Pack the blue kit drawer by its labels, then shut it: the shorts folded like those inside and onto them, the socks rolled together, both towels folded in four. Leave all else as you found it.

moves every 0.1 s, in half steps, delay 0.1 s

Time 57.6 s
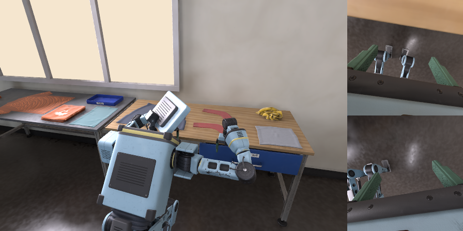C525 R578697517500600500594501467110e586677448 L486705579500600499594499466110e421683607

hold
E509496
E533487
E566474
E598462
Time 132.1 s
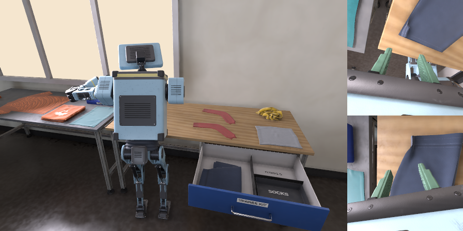C525 R425664727479587545598521504056e496645665 L361665666522595479598478501055e297627622

R496520444499474492500 L514522492499472504500
R498522441500470490500 L516526491500470502500
R497522438499470492500 L516526489500470502500
R495522436499470492500 L518526489499470504500
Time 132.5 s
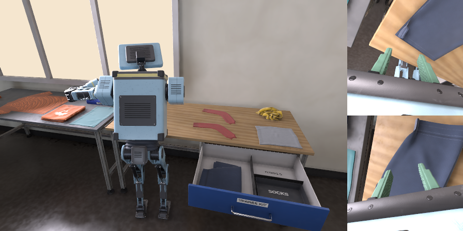C525 R424668714476588540596515525056e500650663 L364670664524596483595481523055e297626619

R495522436500470490500 L518526491501468504500
R495522436500470490500e519508493 L518526491501468504500
R495520436502470490500 L516526489499468504500
R497522437500470490500 L516526491499468504500
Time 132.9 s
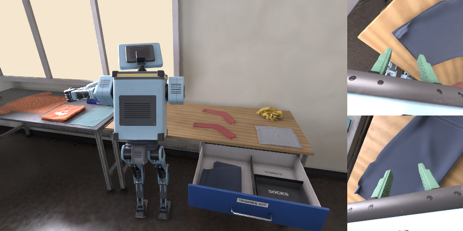C525 R422674698473590534587507549056e505654661 L368677662524597489586484549055e296626617

R497524435500468490500 L516526491500468502500
R495522434500468490500 L516526491500468502500
R495522436500470490500 L514528488499468504500
R497522437500470490500 L516528491499470504500
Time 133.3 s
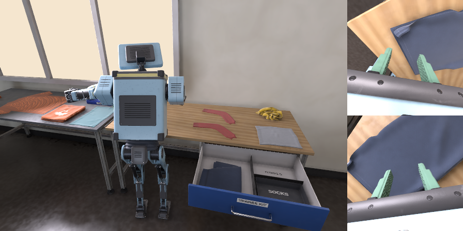C525 R422679683473592528573500569056e507657659 L372683659523597495572487569055e296628617

R497524437500470490500 L514528490499470504500
R497524437499470492500 L514528492499468504500
R497526437499470492500 L512528492499468504500
R497528438500470490500 L511530494499468504500
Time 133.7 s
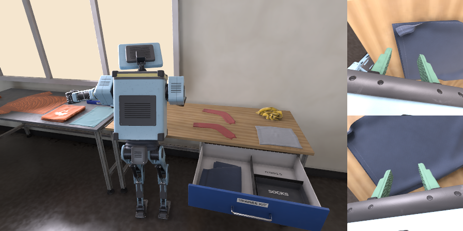C525 R421684669474594522555496584056e507659657 L375690658521598499553489584055e297632617

R497528438500470490500 L511530494499468504500
R496530440500470490500 L509530494501468504500
R496532444499472492500 L507530493501472504500
R497532449499476492500 L507528497500476502500
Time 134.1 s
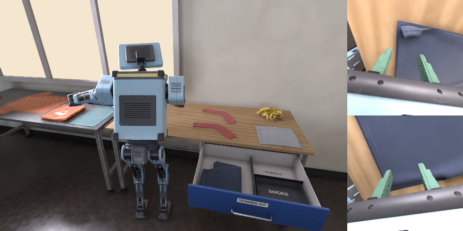C525 R421690657477596517536492593056e506661656 L377696656518598503534491593055e299637618

R498532455501482494500e494508497 L505526497500482502500
R498532463 L503524496
R499532469 L505522497
R499532473 L502520498
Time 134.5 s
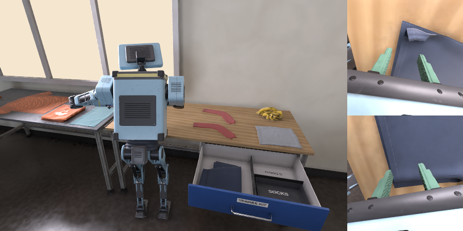C525 R420698648478596515526491596056e505663655 L378702656516599505524491597055e300641618

R500530480 L502518498
R498530486 L500516500
R499526494 L500514500
R501524496 L500512500
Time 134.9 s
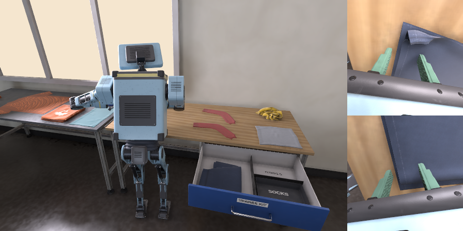C525 R420704643478596515526491596056e505667652 L378705655516599505525491597055e301643617

R500516498 L502508500
R500508500
R500502500
hold
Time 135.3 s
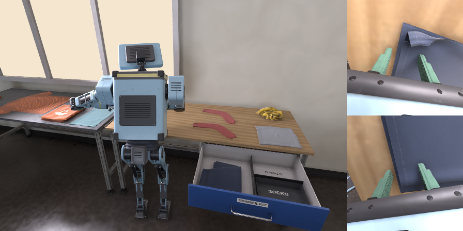C525 R420707643478596515526491596056e505668651 L378707655517599505525491596055e301644617

hold
R500502500 L500504500
R500504500 L500506500
R500504500
hold
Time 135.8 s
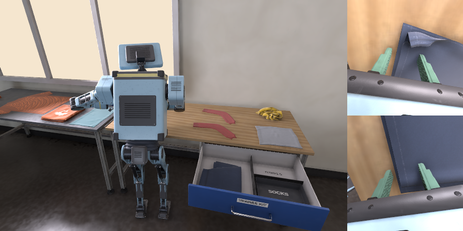C525 R420708643478596515526491596056e506669651 L378707655516599505525491596055e301644617

hold
R500502502500500500494 L500504502500500498494
R501502504500500500490 L500504502500500498490
L501504506
R501502504502500500494 L501504504502500500495
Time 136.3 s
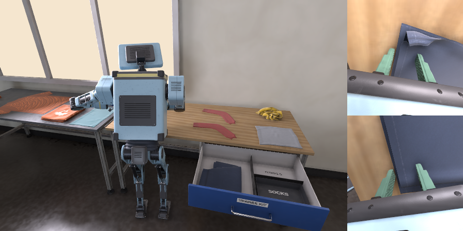C525 R420708643478596515526491596046e506669651 L378707656517598504525491596046e301644617

L501504504
R499502504502502498496 L501504504502500498495
R501502504
R501502504502500500495 L501504504502498498495
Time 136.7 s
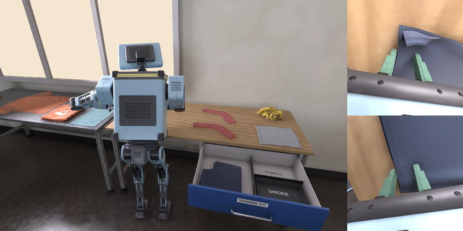C525 R420708644478596516527490596036e506668651 L379707656517598506525490596036e301644617

R501502504 L501504506
R501504504500500498495 L501504506502500500495
R501504504500500498500
R500504502502500500495 L499504504502500498495
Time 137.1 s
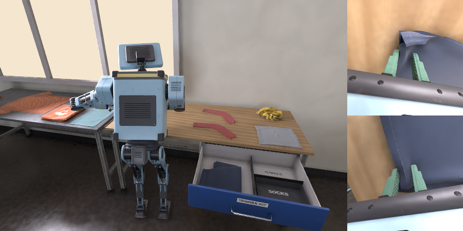C525 R420708645479596517527489596027e506668651 L379707657517598507525489596027e301644617

R502504502 L501504506
R502504502500500498495 L499506504502500500495
R501504504 L501506504
R501506504500500498494 L499506504500498500495
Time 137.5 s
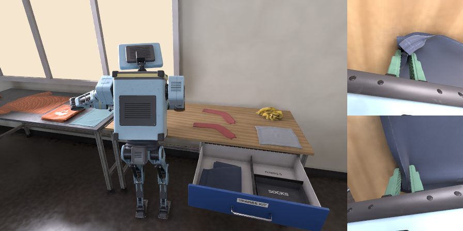C525 R420708645479596519527487596019e506668651 L379707658518598509525487596018e301645617

hold
R502506502500500500494 L498506502500500500495
R501506504502500500500 L499506504502500500500
R503508505502500498494 L499508504502500500496
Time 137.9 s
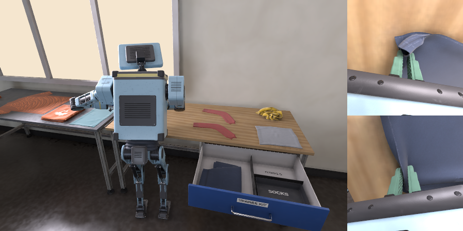C525 R420708646478596520527486595013e506668651 L379707658518598510525486596011e301645617

R503508505 L499508504
R501510504500502498495 L497508506
R503510507500502498495 L499508506500498500500
L499508508
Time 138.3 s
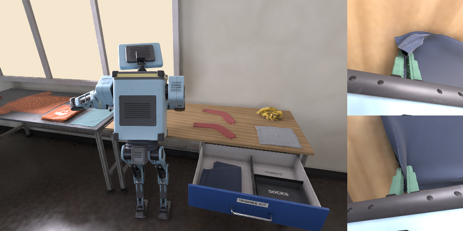C525 R420707646478595521527485595009e506668651 L380707659519598511524485596007e301645617

hold
hold
hold
R503504507 L497500506
R505496509 L499492508
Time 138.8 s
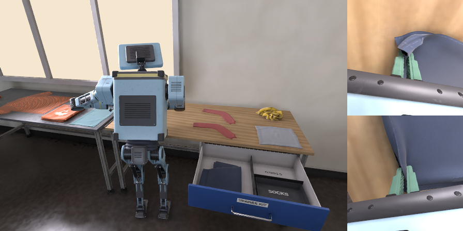C525 R421707647479595521527485595008e506667652 L380707659519598511524485596006e301645617

R504488511498500500500 L500484512
R504480511 L500478512498500502500
R504474511500500502500 L502474511
R504470513500500502500 L504472513498500502500
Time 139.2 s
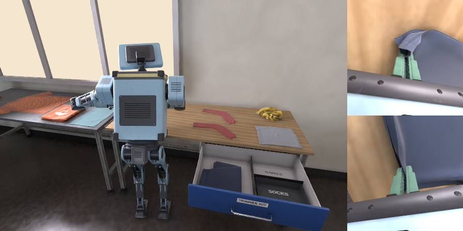C525 R421704649478595520527486595007e507666653 L380703661518598510524486596005e302645618

R505468515498500502500 L505470517498500502500
R507466519498500502500 L504468521498500502500
R508464526498498502500e511476516 L506466525495500503500
R507464528497498504500e513474517 L507464530495500503500
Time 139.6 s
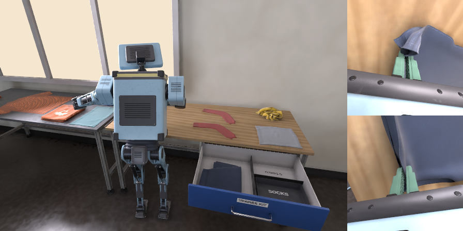C525 R422695654476595519527488596007e509662656 L381695666517598507524489596005e304646624

R511464532 L508464534495500503500
R512464537497500504500 L508466538495500503500
R511464543497500504500 L511468543
R512468547497500504500 L512470547496500501500
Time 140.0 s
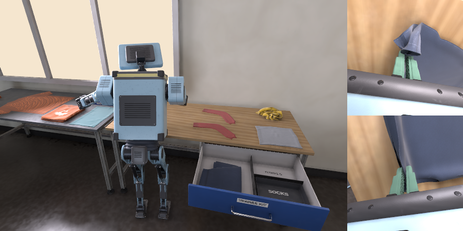C525 R425687662473595517527490596007e512657659 L383687674516599504525492597005e309648633

R514472549497500504500 L511474551495500503500
R514476547499500504500 L512478549495500503500
R509486530 L509488530
hold
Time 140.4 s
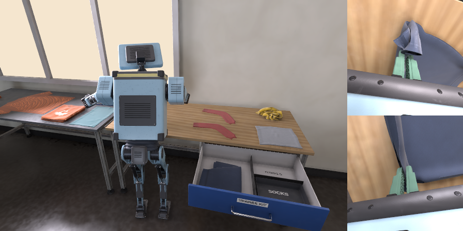C525 R427682671471594516527492596007e515654660 L386682683515599500525496597005e315650641

R500498498500500500500
R500500498
hold
R503500505 L499500504
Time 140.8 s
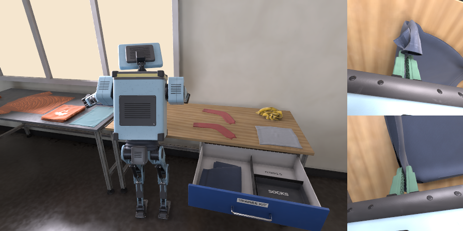C525 R427682671471594516527492596007e516653660 L386682683514599501525496597005e316650642

R508492524498500502500 L504494523498500502500e513494521
R513486543497498504500 L510490544495500503500e523482541
R517488554497498504500 L514490557495500503500e530482546
R516492558497500504500 L516494558495500503500e531482544
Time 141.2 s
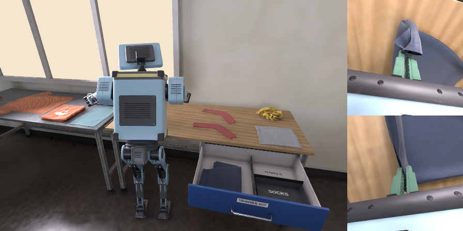C525 R429680679469594514526494596007e518651661 L388681692513599498525499597005e320647649

R516496558497500504500 L515498555e529478542
R516498558497500504500 L512500557498500502500
R516502558499500504500 L514506557496500501500
R517506556499498506500 L514510557495500503500
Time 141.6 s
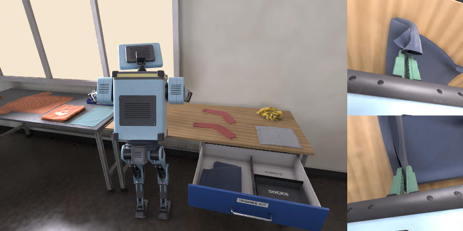C525 R432680692466593512526497596007e521649661 L391681704512599494525503597005e328644657

R519510556497498506500 L513514555497502504500
R517514556497500504500 L513516553497502504500
R515518553497500504500 L513520553495500503500
R515522551497500504500 L511524551
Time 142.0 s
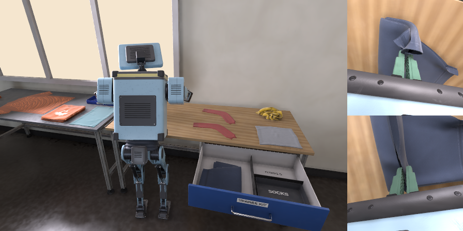C525 R435682703463592510525499597007e521649661 L394684714510599491526506596005e335644663

R514526549497500504500 L512526549497500504500
R512526547499500504500 L510528546497500504500
R513528543499500504500 L509528542498500502500
R511530539497500504500 L508530538498500502500
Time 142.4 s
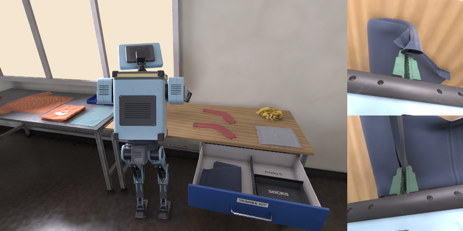C525 R439688715460591509525502597007e519650661 L397690726509599487526511596005e348643670

R510530534497500504500 L506530534497500504500
R509526530 L505528529
R508526526500500502500 L506526525500500502500
R506524521500500502500 L504526521498500502500
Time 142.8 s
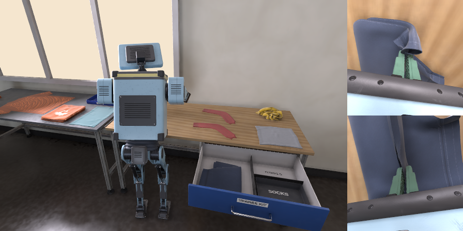C525 R440695721458591507525504597007e515651662 L399696732507599485526513596005e357642673

R505522519500500502500 L503524519498500502500
R505522517500500502500 L503522517
R506520513500500502500 L503518515500500502500
R505516509 L502514511
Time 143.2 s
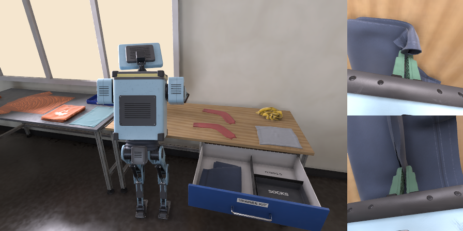C525 R441699725457590507524505597007e513651662 L400701736507598483526515596005e363641674

R503508507 L501508506
hold
R500500500500500500500 L498502502
hold
hold
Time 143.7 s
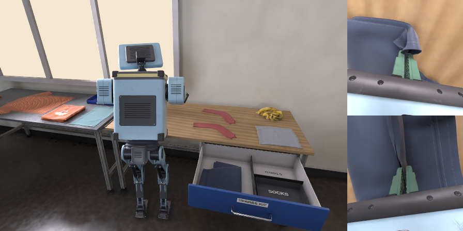C525 R441700726456590506524505597007e512652662 L400702737507598483526515595005e367641675

R503500505500500500504 L501500504504500499506
R504498511502500498516 L502500511511500498517
R504496513504502499500 L502500513513500498500
R502498511504502499511 L504498511513500496511
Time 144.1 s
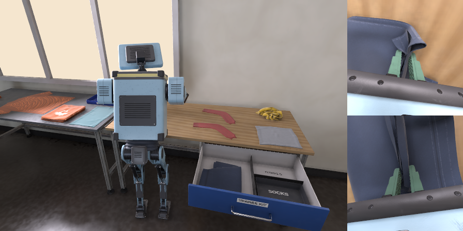C525 R442700727457590508524504597023e512651662 L400702738507599488526510596022e364642674

R504498511504500499500 L505496509513500496500
R502498513504500499500e501490504 L504496511513500496500
R503496519509502497500e501488504 L505496517513500496500
R506496523511504498500 L506496523513500496500
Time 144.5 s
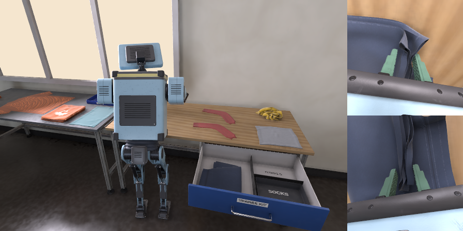C525 R443700730458590511525500597034e512649663 L401702741510599497526500597034e360643673

R508496526511504498500 L507496528513498496500
R508496526513502496500 L508496526513498498500
R508494526513502496500 L508494526513500498500
R506492523511504498504 L508490524511500496505
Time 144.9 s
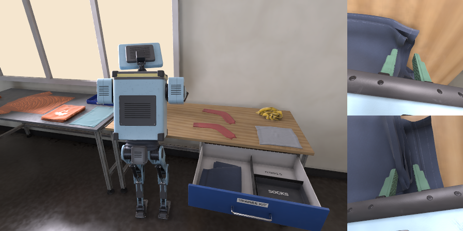C525 R444699735460590519527492596034e512649663 L402701746512599506525491597034e361642673

R505472515505502495500 L505470515
R506450503501500494505 L501448504500500498504
R504442487497500493500 L498442489
R505446472495500493504 L495448473498500500504
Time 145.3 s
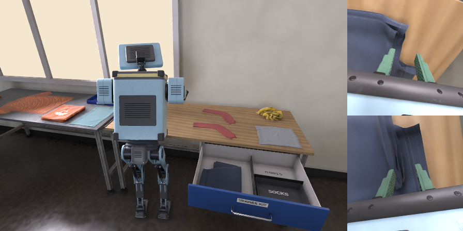C525 R445692738463590524528486595043e512645664 L403694750514598511524486596043e361640674

R501452462497500493500 L492450464498500498500
R500458453497500493504 L489456457496500497505
R501466447495500493500 L489464449
R500470445495500493505 L489468447498500500504
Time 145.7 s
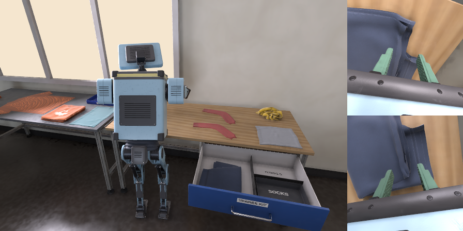C525 R446681729468592521527487595051e518642665 L401682741515598509524487596052e348638671

R498474443495500493500e520488500 L489472445496500499500e459508481
R498478443495500493504 L488476443496500497504
R498482441495500493500 L488480441496502497500
R496484440495500493503 L488482441496502499504
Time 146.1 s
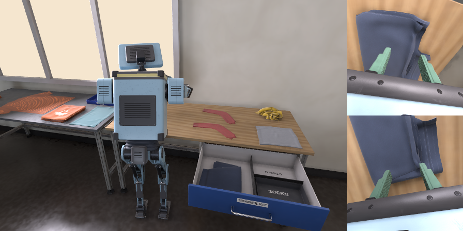C525 R445675716473595519527489596060e522640664 L399676728516598508524488596060e338639666

R495488446497500493500 L487486447496500499500
R494492454497500495500 L490492456
R494496464496500497500 L492496464
R497498473496498497500 L494498475498500500500
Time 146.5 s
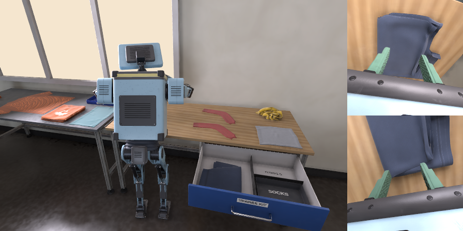C525 R444673705477596517527490596063e523640664 L396673717517598507525489596064e332640662

R499500486 L497500485
R499500496500500500505 L499500496498500500504
hold
R500500500500500500497
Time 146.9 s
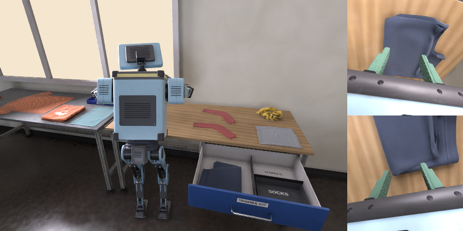C525 R444673702478596516526490596069e524641664 L395673714517598506524490596067e331640661

L500500500500500500497
hold
hold
R498508498 L500510498
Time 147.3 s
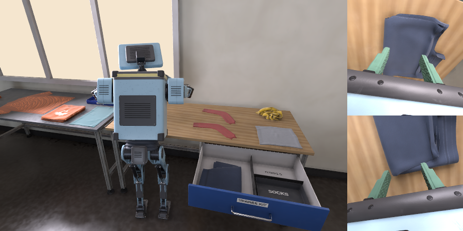C525 R444673702478596516526490596066e524641664 L396673715517598505524490596065e331640662

R495518495500500498500 L499518494
R492526490498500498503 L500526488
R490532488 L501532484500500500503
R488540486500500498495 L500538480
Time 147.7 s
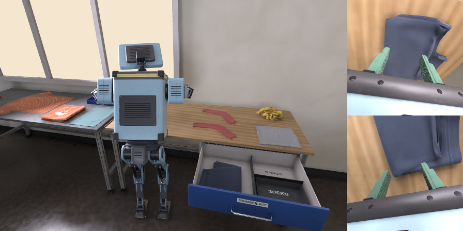C525 R443677700479597515526491596069e522643663 L396677713517598505524490596067e329643660

R487544481500500498494 L500544478500500500495
R485548479 L500546478
R485548481500500498500 L500546476
R487546483500500498500 L500546478
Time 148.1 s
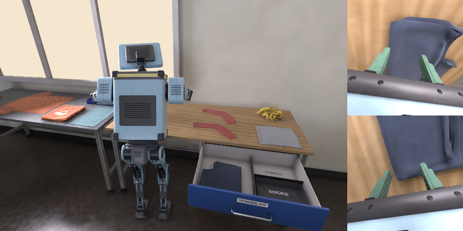C525 R440687696480597515526490596063e521649661 L396687708517598505524491597063e327647656

R489548484498500498500 L500546480
R490550486 L499548484
R492550490500502498503 L500550486
R495546493 L499544492500500500503
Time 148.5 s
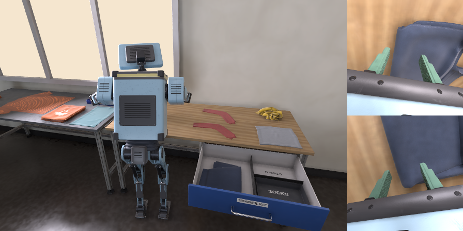C525 R437698693482597514526491596063e518654659 L396698704517598506524490597063e326651652

R497538495500500498497 L501536496
R498530498e498506498 L500530498500502500495
R498522498 L500522498
R500512500 L500512498
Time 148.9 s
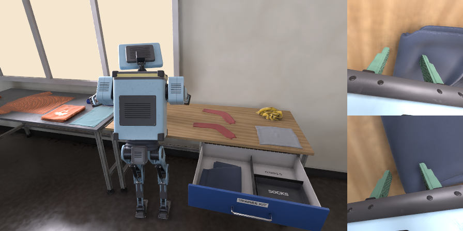C525 R437706692483597515526490596060e518656658 L396706703517598505525491596061e326654651

hold
hold
L498502500
hold
hold
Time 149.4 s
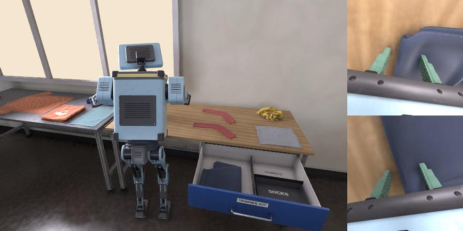C525 R437707692483597515526490596060e518656658 L396706703517598506525490596061e326654650

R500502502500500500495 L500504500500498500494
R502502502500500500491 L500506502500498500490
R502502502
R500502502500500500495 L500504500498500500495
R499502504 L500504502500500500500
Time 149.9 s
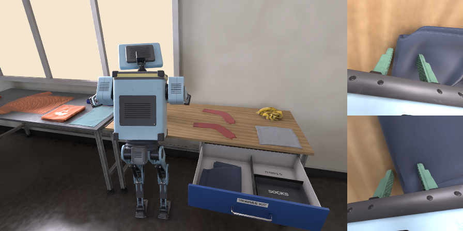C525 R437707692483597515526490596051e518656658 L396706703517598507524489596051e326654650

R499502504500500500495 L500506502500500500495
L500506502
R500502502500500500495 L500506500498500500495
L500506502
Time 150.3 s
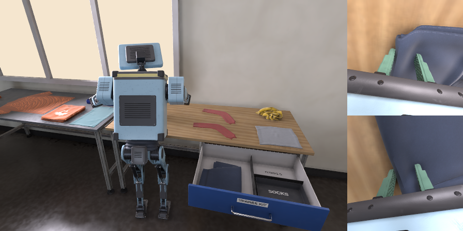C525 R437707693483597516526489596037e518656658 L396706704518598508525488596037e326654651

R500502502502500500495 L500506500500500500495
R501502504 L500506500
R501502504500500498495 L500508500498500500494
L500506502
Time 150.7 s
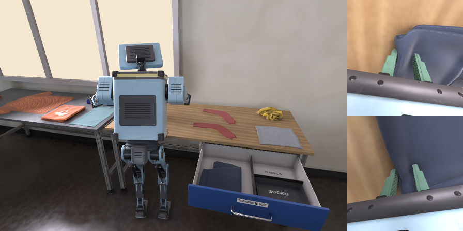C525 R437707694483597517526488596028e518656658 L396706705518598508525487596028e326654650

R502504502500500500494 L500508502500500502494
R501504504 L500508502
R501504504502500500494 L500508502500500500494
R501504506 L499508504
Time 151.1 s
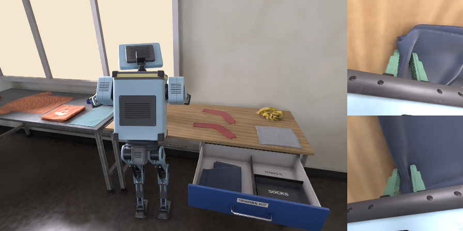C525 R437707694483597517526488596024e518656658 L396706705517598509525487596024e327654651

R503506507500500498494 L499508504498498500494
L501510504500498500500
R503506505500502500494 L499510504500500500493
L499510504
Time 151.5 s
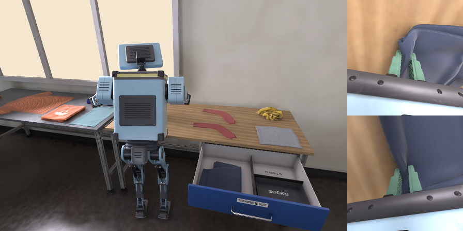C525 R437707694484597518526487596015e518656658 L396706705518598510524486596016e327654651

R503508507500500498496 L499512506500500500493
hold
R505508507500500498495 L499512504500498500493
R505508507502502498495 L499512506500498500493
